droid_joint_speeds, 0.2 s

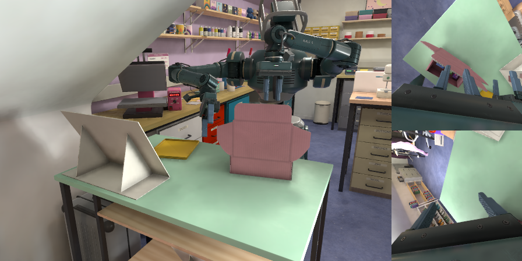R joints 88 53 -92 105 -124 53 -55, 592 -200 207, 67 18 -72, -61 -41 -68, 100. L joints 103 11 -83 70 92 -100 83, 537 23 318, 13 1 -99, 39 -92 5, 30. Torso joints 406. Base. Camera 1531 104 484, -90 -34 -28, -34 94 -2

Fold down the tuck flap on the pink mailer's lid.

[0.00, 0.00, 0.00, 0.00, 0.00, 0.00, 0.00, 0.10, -0.05, 0.03, -0.01, 0.10, -0.03, 0.04, 0.06, 0.72, 0.000, 0.000, 0.000, 0.00]
